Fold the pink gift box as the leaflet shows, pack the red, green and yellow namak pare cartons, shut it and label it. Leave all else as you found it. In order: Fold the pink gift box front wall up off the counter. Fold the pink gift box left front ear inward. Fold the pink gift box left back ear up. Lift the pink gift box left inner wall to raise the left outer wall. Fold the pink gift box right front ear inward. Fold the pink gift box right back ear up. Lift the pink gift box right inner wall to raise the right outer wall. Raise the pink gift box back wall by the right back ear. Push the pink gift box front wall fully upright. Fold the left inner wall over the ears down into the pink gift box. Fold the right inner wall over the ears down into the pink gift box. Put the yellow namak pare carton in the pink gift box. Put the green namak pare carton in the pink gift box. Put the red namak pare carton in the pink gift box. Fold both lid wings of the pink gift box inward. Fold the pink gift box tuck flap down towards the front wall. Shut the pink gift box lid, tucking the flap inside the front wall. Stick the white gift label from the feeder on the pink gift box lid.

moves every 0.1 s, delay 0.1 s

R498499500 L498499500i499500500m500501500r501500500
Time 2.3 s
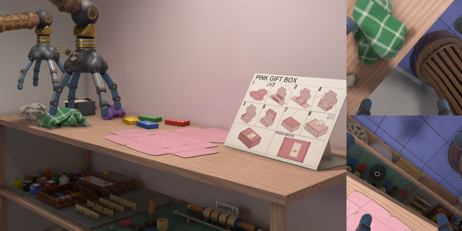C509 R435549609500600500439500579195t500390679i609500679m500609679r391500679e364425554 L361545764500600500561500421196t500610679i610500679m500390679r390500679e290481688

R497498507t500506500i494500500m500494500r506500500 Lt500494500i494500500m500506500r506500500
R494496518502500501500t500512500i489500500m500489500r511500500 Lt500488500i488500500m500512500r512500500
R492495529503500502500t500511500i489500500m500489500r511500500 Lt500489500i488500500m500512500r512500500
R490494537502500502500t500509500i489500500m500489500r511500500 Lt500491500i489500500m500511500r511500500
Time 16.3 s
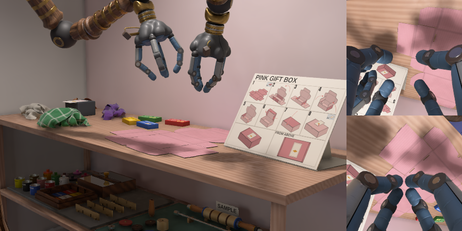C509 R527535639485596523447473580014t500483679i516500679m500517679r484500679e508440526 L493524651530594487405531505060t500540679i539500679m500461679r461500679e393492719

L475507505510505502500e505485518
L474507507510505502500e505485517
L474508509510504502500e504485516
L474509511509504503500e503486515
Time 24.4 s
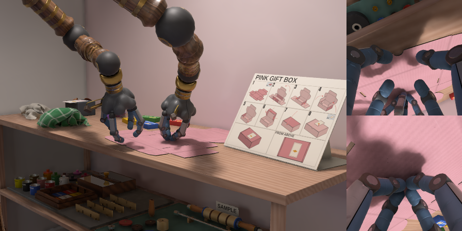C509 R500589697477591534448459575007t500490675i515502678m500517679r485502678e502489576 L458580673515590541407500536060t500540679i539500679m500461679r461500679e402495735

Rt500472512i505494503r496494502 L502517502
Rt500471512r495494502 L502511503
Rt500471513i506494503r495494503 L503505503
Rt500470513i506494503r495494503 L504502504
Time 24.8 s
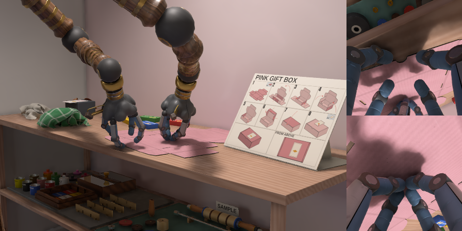C509 R500589697477591534448459575008t500489675i515502678m500517679r485501678e502489577 L459586673515590541407500536060t500540679i538500678m500461679r461500679e401497734

Rt500469513i507494503 L506501506i504499502
Ri507494503r494494503 L508501508
Rt500468513r494494503 L506500506502500498500i505498502
L502497504504500495500i505497502e505497499
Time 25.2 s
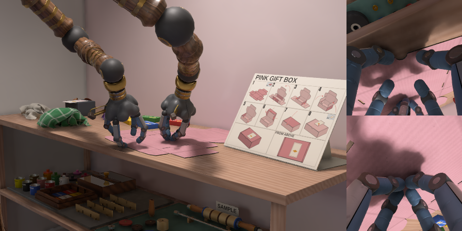C509 R500589697477591534448459575009t500488675i515500678m500517679r485501678e502489577 L461586675515590540407500536060t500540679i537502678m500461679r461500679e402496734

Rt500467513i507494504r493494503 L499496502506500492500i504496502e505498498
L498495500507500490500i502495501
Rt500467513i508495504 L498494500507499490500
Rt500466513r493495503 L499492500506499491500i499494500
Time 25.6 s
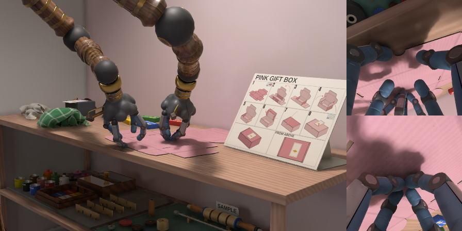C509 R499589697477591534448459575009t500488676i516500678m500517679r484500678e502489577 L461584675524585546407506536060t500540679i543503680m500461679r461500679e403496733

R497517501 L500491500504500493500i496494499
Rr493495503 L502490502i494493499
Rt500466513 L505489505500499500500i493493498
Rt500465513i508496504r493496503 L508488507499499502500i491493498
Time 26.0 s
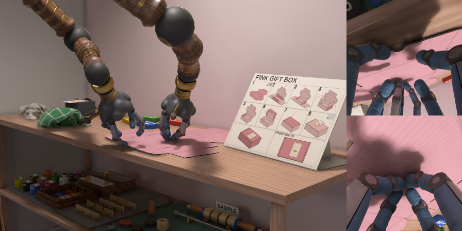C509 R499589697477591534448459575010t500487676i516499679m500517679r484499679e503489577 L461581675531580551408512537060t500540679i546502681m500461679r461500679e404496732

L508488506497500505500i497501499
Rr493497503 L509488507495500507500i500504500
R497517501i508497503 L510489508495500507500i501504500e501489510
Rt500464513 L511490509495500507500e502489509
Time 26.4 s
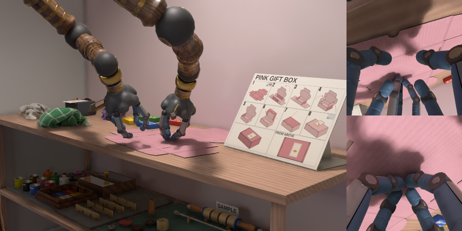C509 R499589697477591534448459575010t500487676i516499679m500517679r483499679e503489577 L465576677525584548407507536060t500540679i539498679m500461679r461500679e404493735

Ri509497503 L513491510495500506500e502491507
Rr494498503 L514492510496500505500e502492506
Ri508498503 L507492506498500503500e502494503
Rr494499503 L496491498
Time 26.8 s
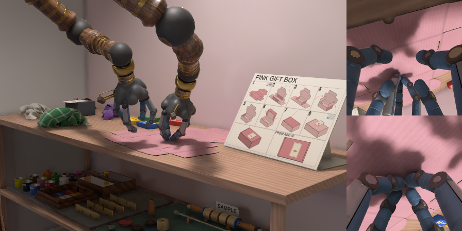C509 R499589697477591534448459575010t500487676i518499679m500517679r483499679e503489577 L470572681517589542407501536060t500540679i540500679m500461679r461500679e405489739

Ri506499504 L485496491501500498500
Rt500463513 L478505487504500494500
L477512490506502494500
Rr494500503 L481515498506507497500
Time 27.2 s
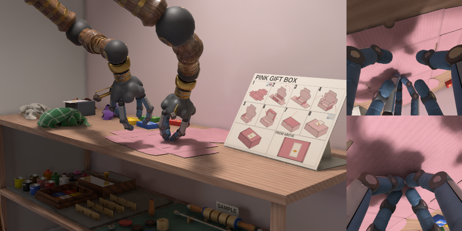C509 R499588697477591534448459575010t500487677i518498679m500517679r483498679e503489577 L465571678520588544407503536060t500540679i540500679m500461679r461500679e404490738

Ri506500503 L485515504506510500500e504495502
Rr495501502 L485515506507511501500e505493502
Ri505501502 L486515508506511500500e502493505
Rt500463512 L488513512504512498500
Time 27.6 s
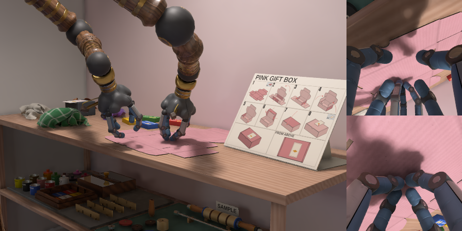C509 R499588697477591534448459575010t500487677i518498679m500517679r482499679e503489577 L458577678528583549413501549060t500540679i540500679m500461679r461500679e405490738

Rr496501502 L489512516503512498500
Ri505501503 L489512518503512498500
Ri504502503r497501502 L492509514503509498500
Rt500463513 L496505506501504499500
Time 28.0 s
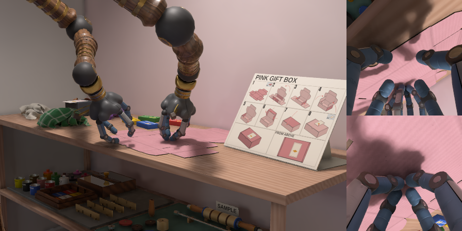C509 R499589697477591534448459575011t500486676i518499679m500517679r482500679e503489577 L453583684540578548423500564060t500540679i540500679m500461679r461500679e404485743

hold
Ri504501502r498500501
hold
hold
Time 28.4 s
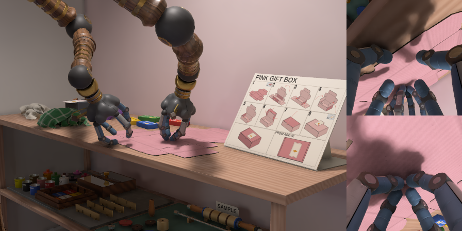C509 R499589697477591534448459575011t500486676i518501680m500517679r482500680e503489577 L452584685542577547426500567060t500540679i540500679m500461679r461500679e403484744

Ri503500501
Rr499500501 L502501501
hold
hold
Ri502499501
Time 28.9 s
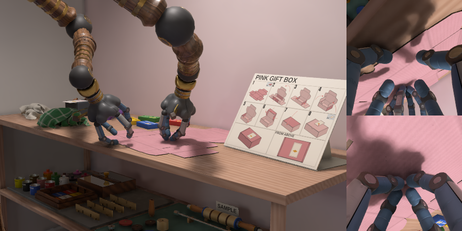C509 R499589697477591534448459575011t500487676i518501679m500517679r482500680e503489577 L453584686542578547425500567060t500540679i540500679m500461679r461500679e403484744

Rt500462513r499499500
Rr500499500 L500500499499499501500
L504498493496493503500
L508496486494487504500
Ri501499500 L510495482492485505500e500515487
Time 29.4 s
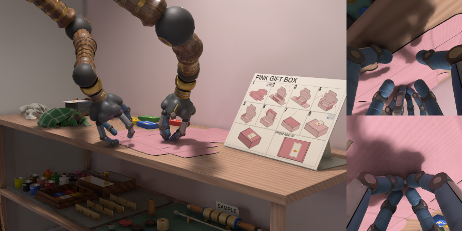C509 R499589697477591534448459575011t500487676i518501679m500517679r482501679e503489577 L454583683536581547421501561060t500540679i540500679m500461679r461500679e403485743

L511495482491485505500e501514487
Ri501498500 L510495482492485505500e500515486
Rt500463513r501498499 L509497484493485504500e499515486
L507507491495491502500
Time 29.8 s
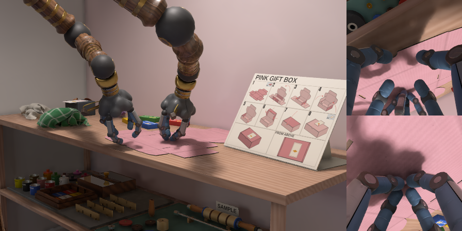C509 R499589697477591534448459575010t500487676i518500679m500517679r482501679e503489577 L458581675519588543409500540060t500540679i540500679m500461679r461500679e403492737

Ri500498500 L504516499
Ri500498501 L502514503
Rt500463514i499498501 L502508503
L503504504
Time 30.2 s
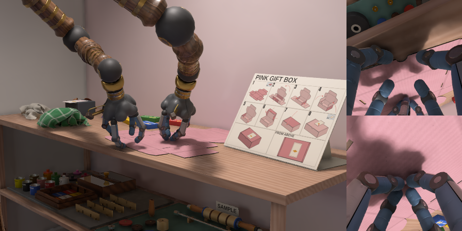C509 R499589697477591534448459575010t500487676i518501679m500517679r483499678e503489577 L459586673515590541407500536060t500540679i538500678m500461679r461500679e402496734

Rr500501500 L505502505
L507502507i504499502
L507502507i505499502
Rt500463513i499497499 L504499505503500497500i505497502
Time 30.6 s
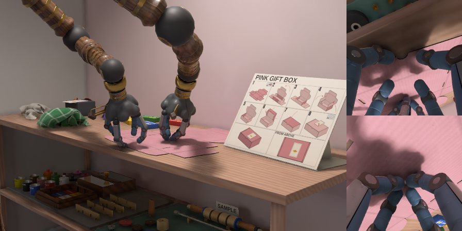C509 R499589697477591534448459575010t500487676i517501680m500517679r483500678e503489577 L462586675515590540407500536060t500540679i538503678m500461679r461500679e403496734

L501497504505500493500i504496502
L499497502507500490500i502494502
L498495501507499490500
L498494500507499490500i499492501e506500494
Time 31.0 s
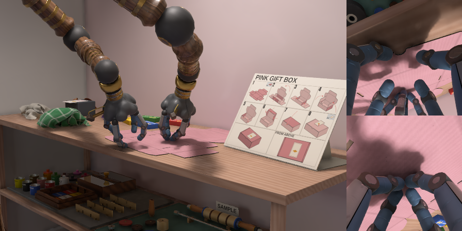C509 R499589697477591534448459575010t500487676i516499679m500517679r483500678e502489577 L461584675524585546407506536060t500540679i543504680m500461679r461500679e403496734

L500493500506500491500i497492499
Rt500462513 L502491501i494491498
Ri501499500 L504489504i492491497
L507489506500499501500i490490497
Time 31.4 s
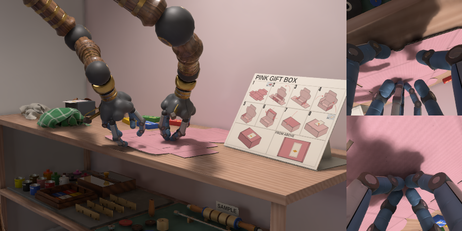C509 R499589697477591534448459575010t500487676i516499678m500517679r483500678e503489577 L461581675531580551408512537060t500540679i547503681m500461679r461500679e405495732

Ri501499501 L508489507498499503500i494497498
L508488507496500505500i499504500
Rt500461514i502499501r500500501 L509489507495500507500i501505500
L510490508495500508500i501504500
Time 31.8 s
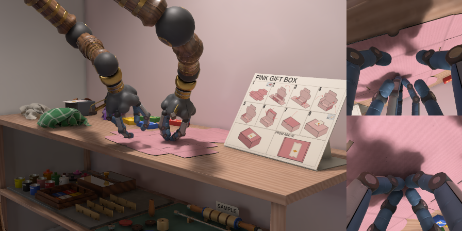C509 R499589697477591534448459575010t500487676i516499678m500517679r483500678e503489577 L465576677525584548407508536060t500540679i538497679m500461679r461500679e405493735

L512490510495500507500
L513491511496500505500e503489508
L512493509497500504500
Rt500461514i502500502 L502492502
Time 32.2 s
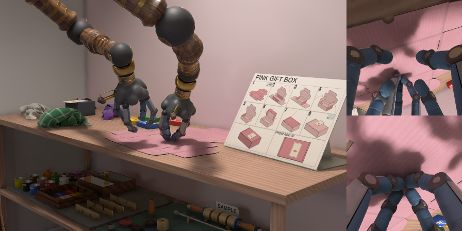C509 R499589697477591534448459575010t500487676i516499678m500517679r484500679e503489577 L470572681517589542407501536060t500540679i539500679m500461679r461500679e406488738

Rr499499500 L491492494
Rt500460514 L481500488502500496500
L477510487505501493500
Ri503500501 L479514494507505495500
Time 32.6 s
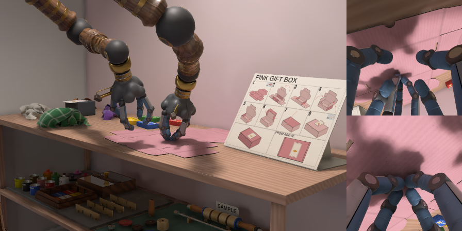C509 R499589697477591534448459575010t500487676i516500679m500517679r483500679e503489577 L465571678519588543407503536060t500540679i539500679m500461679r461500679e405489738

L483515501507509498500e503497500
L485516506506510500500e503494503
Ri504500501 L485516507506511501500
Rr500501500 L486514510505511500500
